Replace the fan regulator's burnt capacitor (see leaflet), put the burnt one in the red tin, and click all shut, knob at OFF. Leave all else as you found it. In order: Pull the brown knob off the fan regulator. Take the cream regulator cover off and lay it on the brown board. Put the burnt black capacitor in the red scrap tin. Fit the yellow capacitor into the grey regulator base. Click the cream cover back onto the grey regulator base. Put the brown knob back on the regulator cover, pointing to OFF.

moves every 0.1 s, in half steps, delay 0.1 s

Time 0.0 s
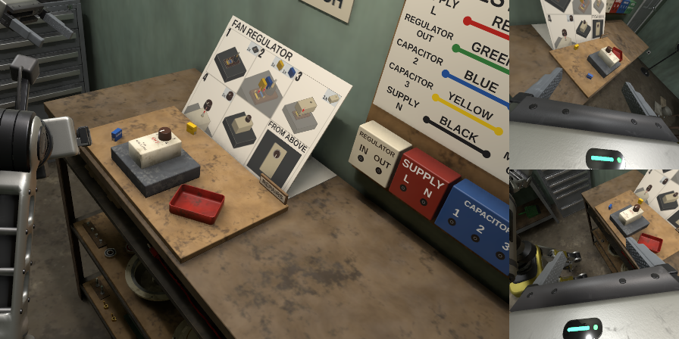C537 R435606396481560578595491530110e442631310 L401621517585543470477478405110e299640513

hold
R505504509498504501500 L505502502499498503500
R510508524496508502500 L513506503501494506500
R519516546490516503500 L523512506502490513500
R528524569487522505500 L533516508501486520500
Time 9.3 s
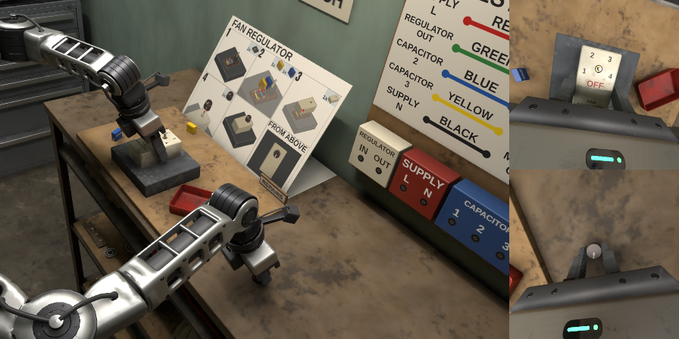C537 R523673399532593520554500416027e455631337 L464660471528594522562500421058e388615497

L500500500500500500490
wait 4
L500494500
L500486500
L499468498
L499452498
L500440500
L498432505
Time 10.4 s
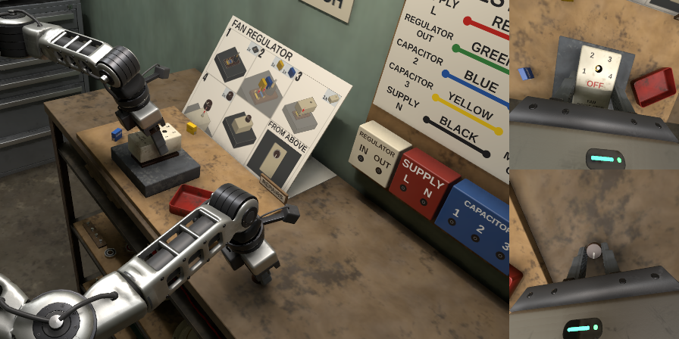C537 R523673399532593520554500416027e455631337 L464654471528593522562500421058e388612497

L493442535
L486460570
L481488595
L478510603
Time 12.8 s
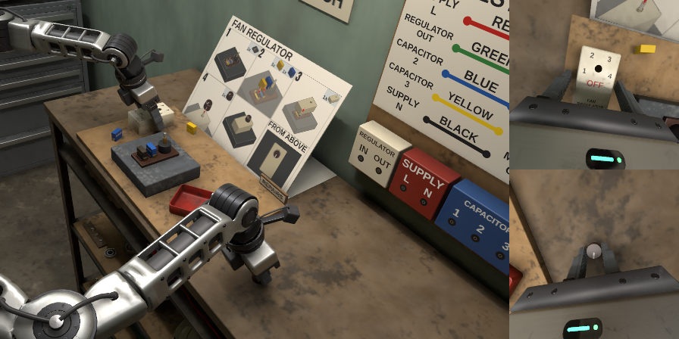C537 R523673399532593520554500416027e455631337 L455668515528594522562500421080e368620514

L501434497
L502424481
L503424458
L507434434
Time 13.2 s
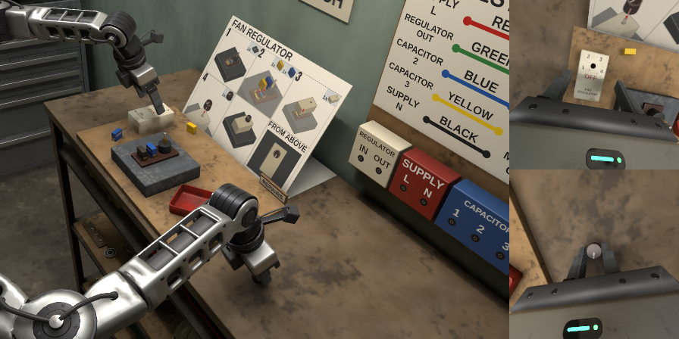C537 R523673400532593520554500416027e455631337 L455652511528593522562500421080e370612513

L510446414500500500460
L510460405
L509468399
L510480396498500501500
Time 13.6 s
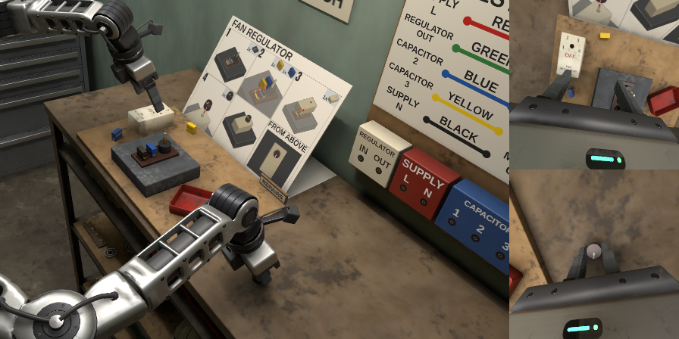C537 R523673399532593520554500416027e455631337 L457643494528593522562500421080e375608509

L510488396
L510504405
L508514418
L504522446
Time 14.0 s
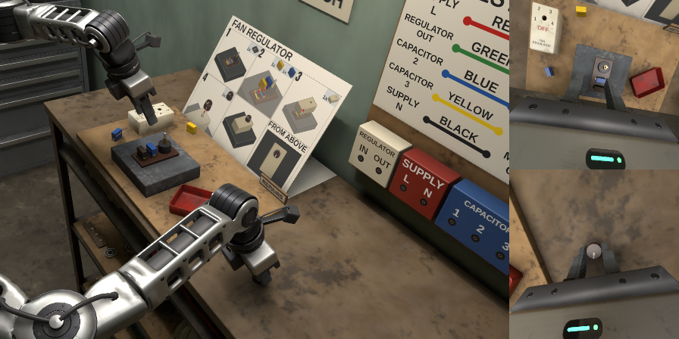C537 R523673399532593520554500416027e455631337 L459642472528594522562500421040e384606501

L503524474
L500516491
L501506497
hold
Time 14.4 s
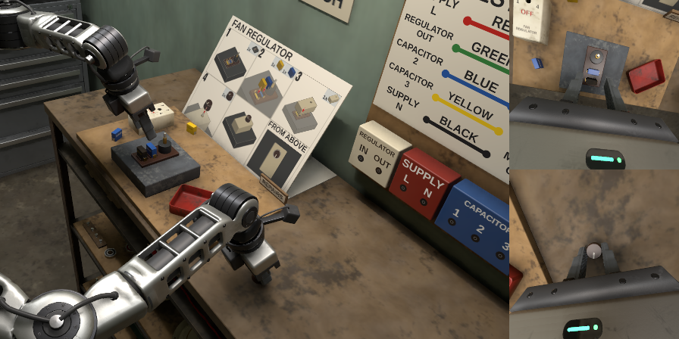C537 R523673400532593520554500416027e455631337 L459646467527594522562500421040e387608497

hold
L496508497
L492518493499500503500
L489532492
L489542492
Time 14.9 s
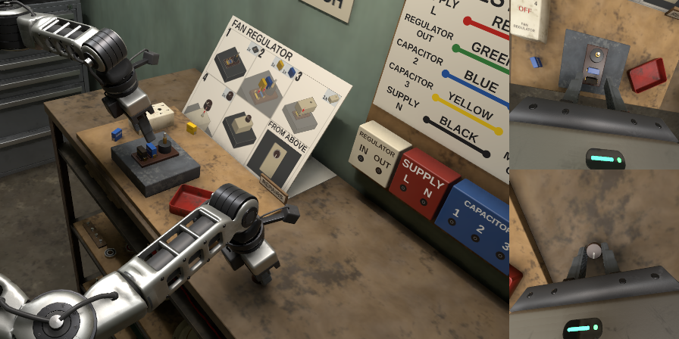C537 R523673399532593520554500416027e455631337 L459647466527594521562500421040e387609498

L494544496
L497538499
L500528500
L500518500
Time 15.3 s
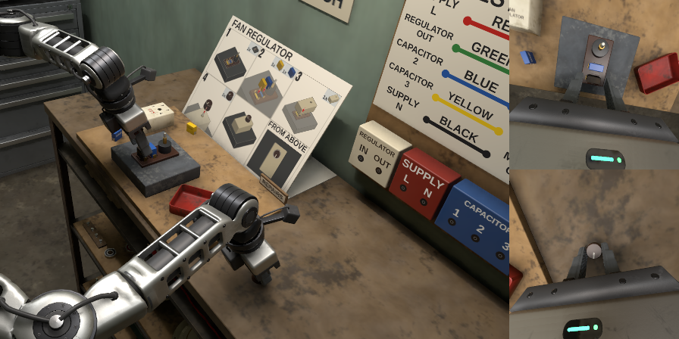C537 R523673399532593520554500416027e455631337 L457656465526594521562500421040e387613498

L500510500
hold
hold
L500498500500500500460
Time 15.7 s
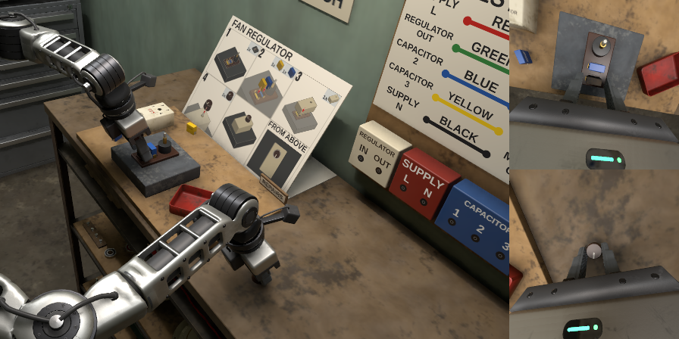C537 R523673399532593520554500416027e455631337 L457659465526594521562500421040e387615499

hold
hold
L500500500
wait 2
L500494500
L500486500
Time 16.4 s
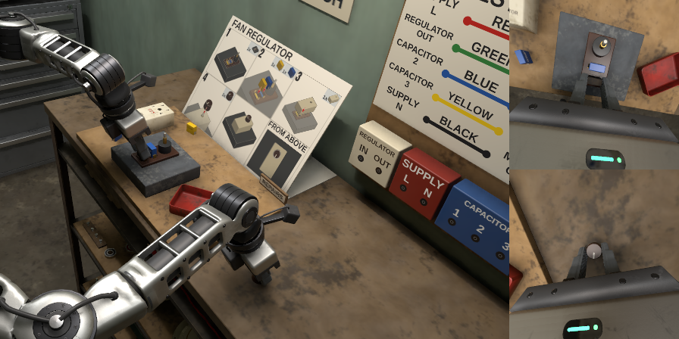C537 R523673399532593520554500416027e455631337 L457659465526594521562500421025e387614499

L500468500
L504452498
L519452484500504500500
L540460469500508500500
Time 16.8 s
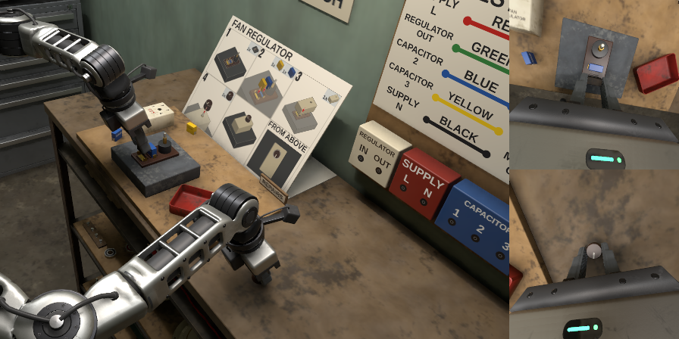C537 R523673399532592520554500416027e455631337 L457653465527594521562500421025e387612498

L564474450500516500500
L582488436500524500500
L592504429502526499500
L591514432501526497500
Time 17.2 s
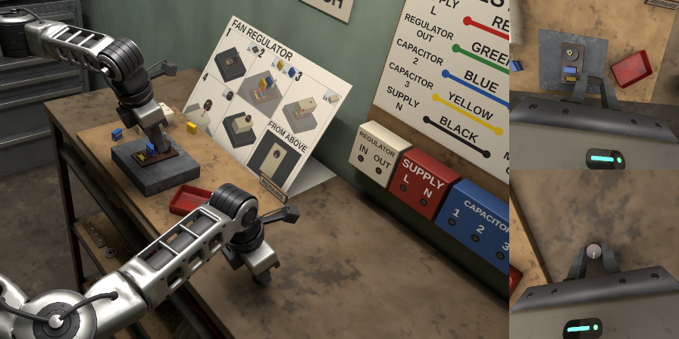C537 R523673399532593520554500416027e455631337 L470647455528594517553500415025e395607485

L579526440501526497500
L567534451501524497500
L547538465501520497500
L526534480499514498500
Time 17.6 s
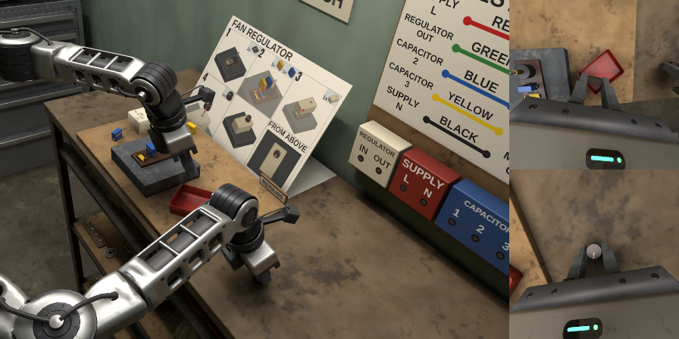C537 R523673399532593520554500416027e455631337 L487652442531594512536500407025e403608461

L511524495499508498500
L504510498
hold
L500500500
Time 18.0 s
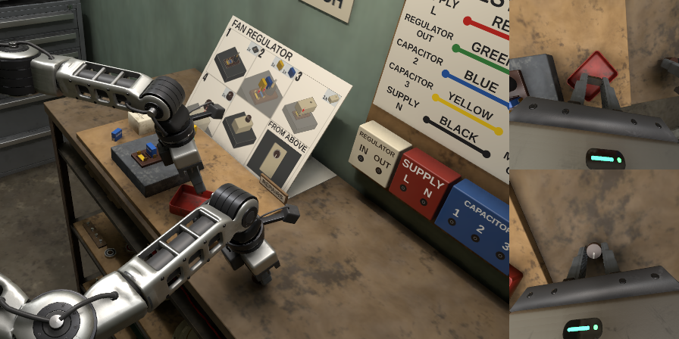C537 R523673400532593520554500416027e455631337 L490657440532594510530500404025e404610456

hold
L500504500
L500510500
L500518500
L499528503
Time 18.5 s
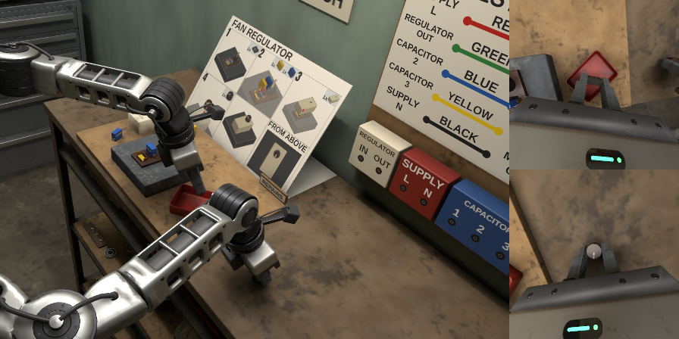C537 R523673399532593520554500416027e455631337 L490658439532594510530500404025e404611456

L499538503
L500544500
L500538500
L500526500500500500515
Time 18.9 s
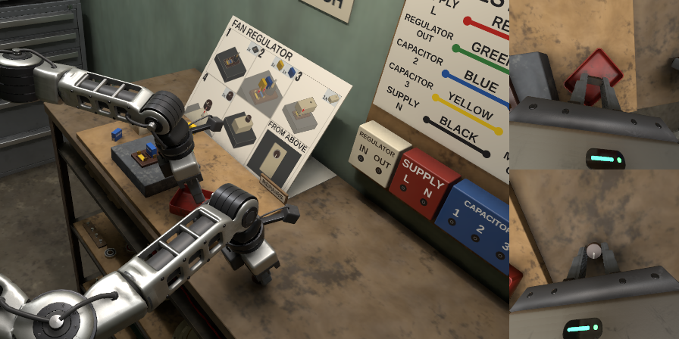C537 R523673400532593520554500416027e455631337 L490665440532594510530500405025e404615457

L500514500500500500510
hold
L500500500
hold
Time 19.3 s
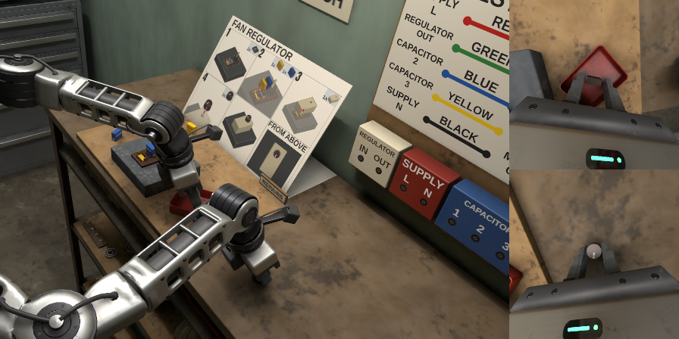C537 R523673399532593520554500416027e455631337 L490669440532594510530500404035e404617456

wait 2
L500490500
L500478500
L500460500
L500448504
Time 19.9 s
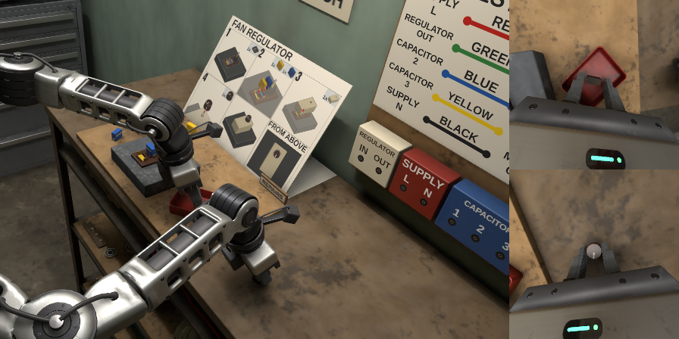C537 R523673399532593520554500416027e455631337 L490666440533594510530500405035e404614457

L495440525502496499500
L488444556502490499500
L482456585503484496500
L480470602504478494507
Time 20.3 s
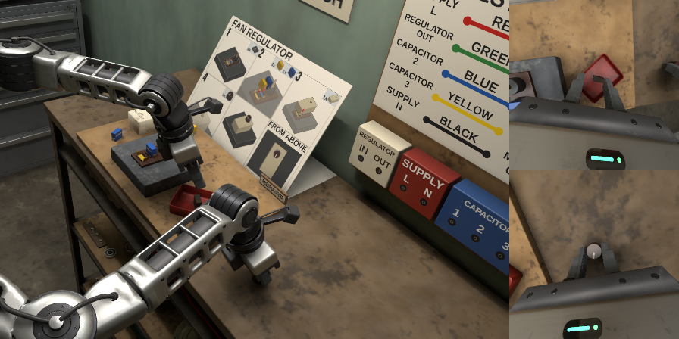C537 R523673399532592520554500416027e455631337 L489655445533594512533501406035e403610462

L478480612505474493500
L478486612505474493500
L476492613505474493500
L477498615505474493500
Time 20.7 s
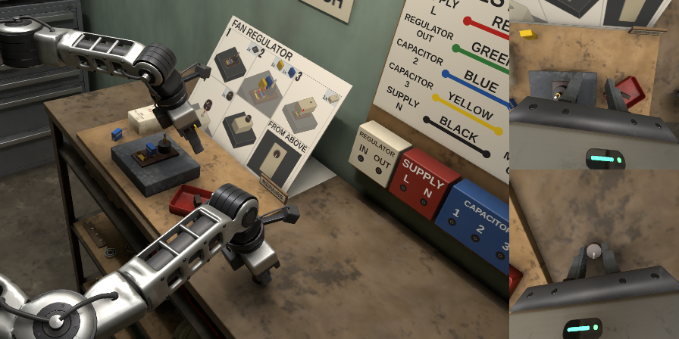C537 R523673399532593520554500416027e455631337 L485650469535591521549501413042e398608480

L477504615505474493500
L477510610505474493500
L478518603505474493500
L481524590504476494500
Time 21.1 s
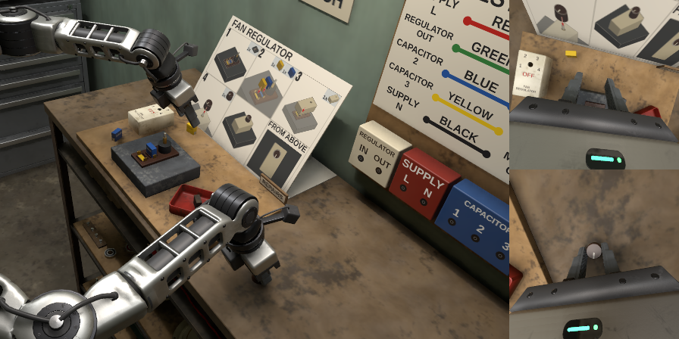C537 R523673399532593520554500416027e455631337 L480650493535588531565501424042e391608493

L488528560504482494500
L493528530503488496500
L496516511502494499500
hold
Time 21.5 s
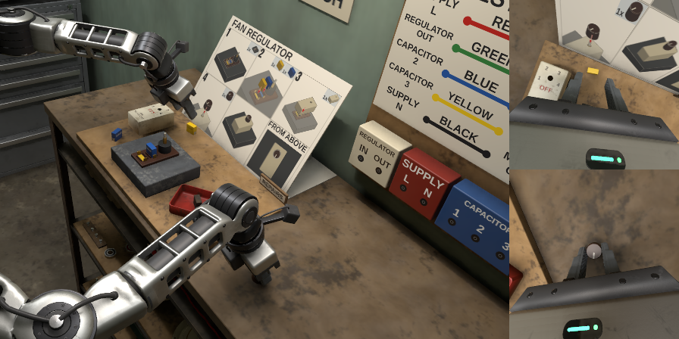C537 R523673399532593520554500416027e455631337 L477656507533586538575500434042e387612498

L500500500
hold
L503502501
L507506505
L513514512
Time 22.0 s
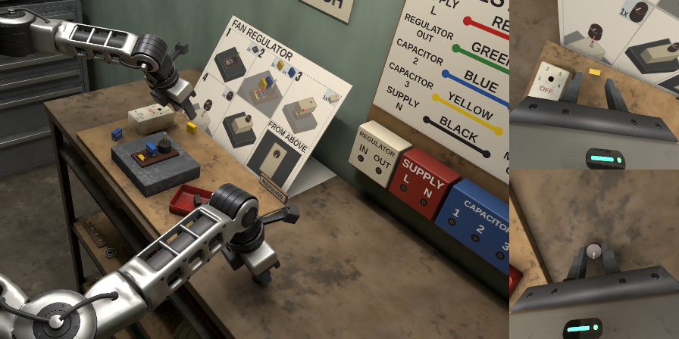C537 R523673399532593520554500416027e455631337 L477656507533586539576500435042e387612497

L518528518
L521542519500498500500
L513546512
L504542504
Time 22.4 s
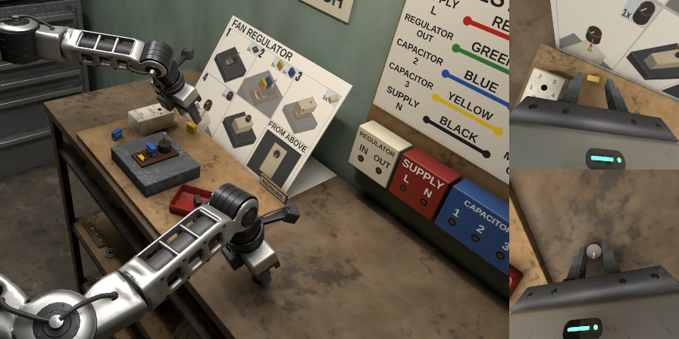C537 R523673400532593520554500416027e455631337 L480662511533586539576500435042e390615494

L501530502
L500522500
hold
L500502500
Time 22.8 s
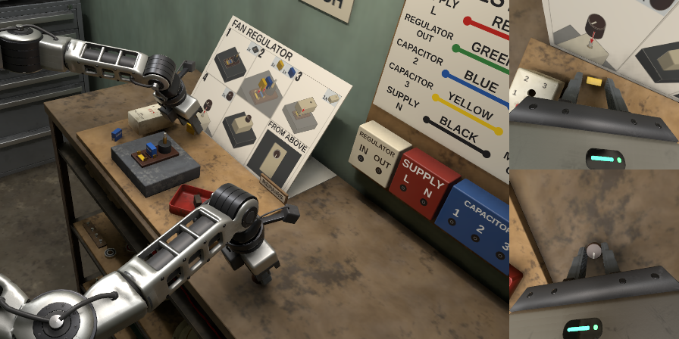C537 R523673400532593520554500416027e455631337 L481669511533586539576500435042e391618492

hold
L500500500500500500460
L500500500500500500460
L500500500500500500468
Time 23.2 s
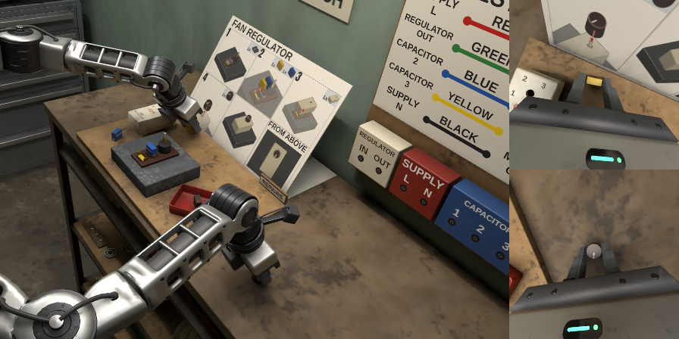C537 R523673399532593520554500416027e455631337 L481670511533586539576500435025e391618492

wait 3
L500490500
L500480500
L500460500
L499444498
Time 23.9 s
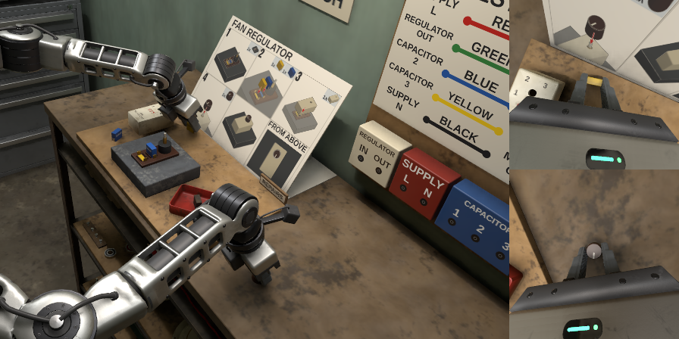C537 R523673399532593520554500416027e455631337 L481668511533586539576500435025e391617493

L493436486500502500500
L485434470500504500500
L474440448500506500500
L466448432500508500500
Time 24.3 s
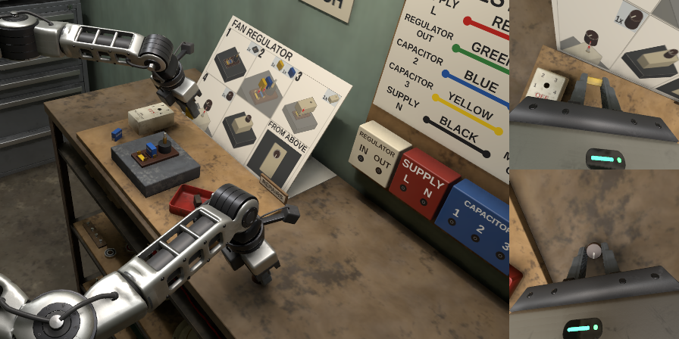C537 R523673399532593520554500416027e455631337 L480655508534586539575500434025e389611495

L459458422500508500500
L456466417498508501500
L457476414499508503500
L456484413499508503500
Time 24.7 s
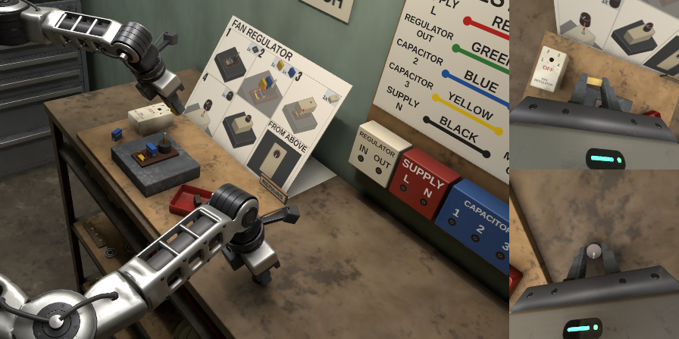C537 R523673399532593520554500416027e455631337 L471645492537586536571500430025e385606500

L455496411500508500500
L456510413500510500500
L463530427498510501500
L474544444498508501500
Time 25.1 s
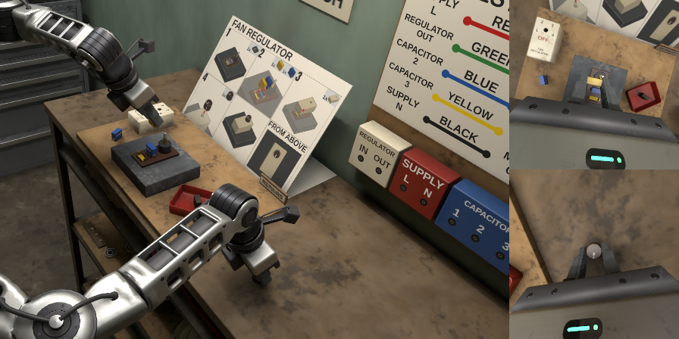C537 R523673399532593520554500416027e455631337 L461643473539585534566500425025e385605500

L484542468499506503500
L492532484
L497516495500502500500
L501506497
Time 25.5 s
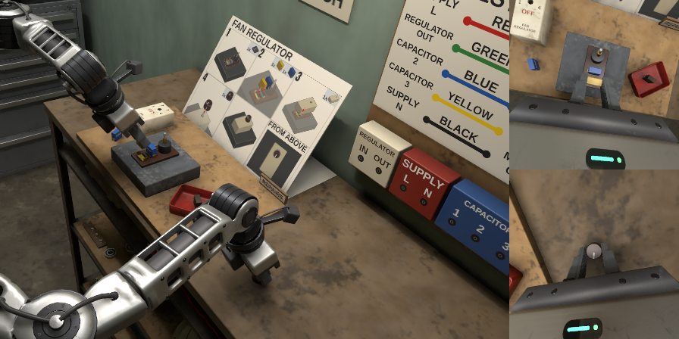C537 R523673400532593520554500416027e455631337 L457651466539586532563500422025e385609500

hold
hold
L501514502500502500500
L499526503
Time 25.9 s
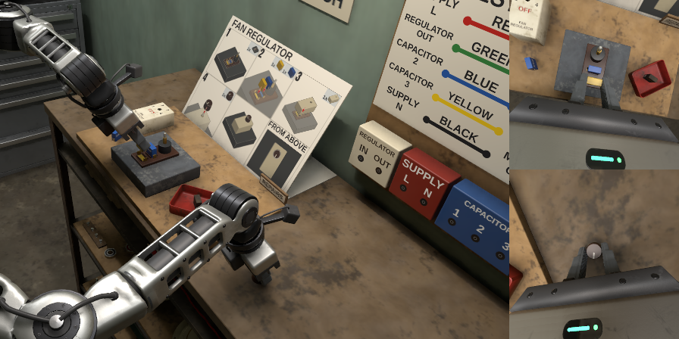C537 R523673399532593520554500416027e455631337 L458652465540586532562500422025e386609500

L499528503
L500520500
L500518500
L500518500
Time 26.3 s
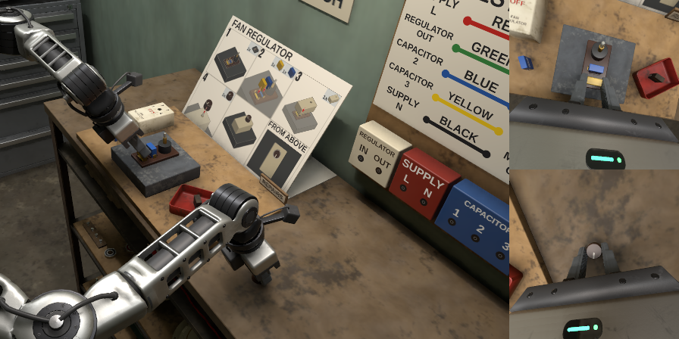C537 R523673399532592520554500416027e455631337 L457657466541586532562500421025e385612500

L500520500
L500520500
L500516500
hold
hold
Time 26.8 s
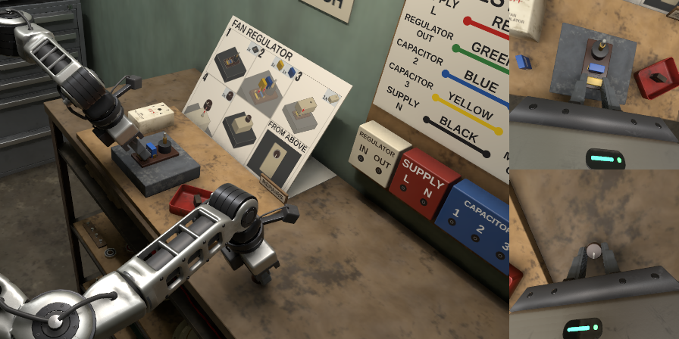C537 R523673399532592520554500416027e455631337 L458659466541585532562500421025e385613500

L500508500
L500500500
L500498500
hold
hold
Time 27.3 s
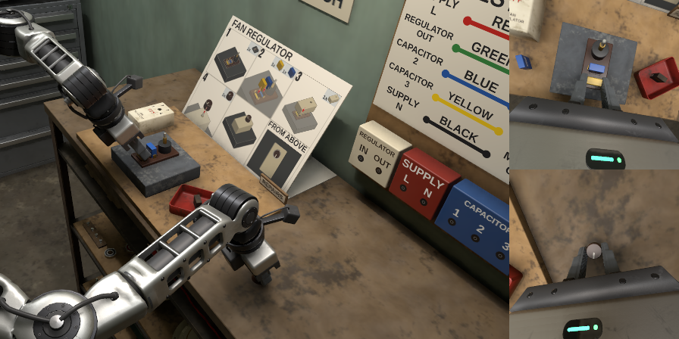C537 R523673399532593520554500416027e455631337 L458659466540586532562500421025e385613500

hold
hold
hold
L500498500500500500515
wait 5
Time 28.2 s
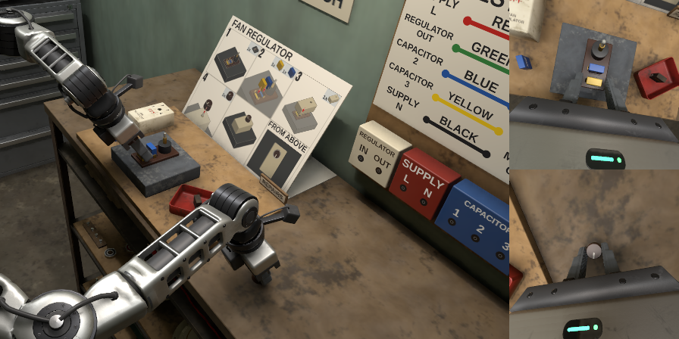C537 R523673399532593520554500416027e455631337 L458658466540586532562500421040e385613500

L500496500
L500486500
L500470500
L500454500
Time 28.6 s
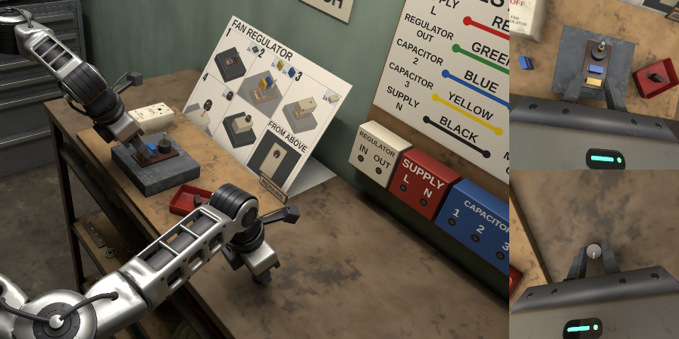C537 R523673399532593520554500416027e455631337 L458656466540586532562500421040e385612500

L498446514
L497446538498500501500
L498458566497500504500
L496474589495500507500
